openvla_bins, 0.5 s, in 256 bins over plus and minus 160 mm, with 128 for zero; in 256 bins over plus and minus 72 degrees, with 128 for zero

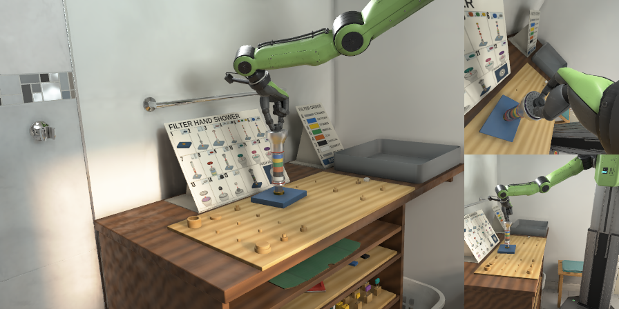R 134 -89 1251, 16 98 11, 71 -19 68, 11, tips 16 29 124, 16 65 125, 6 45 63, -11 44 56. Base. Camera 427, -6 -98 -21

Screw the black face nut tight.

128 128 129 127 122 127 31 127 115 131 126 142 132 128 128 128 128 128 128 128 128 128
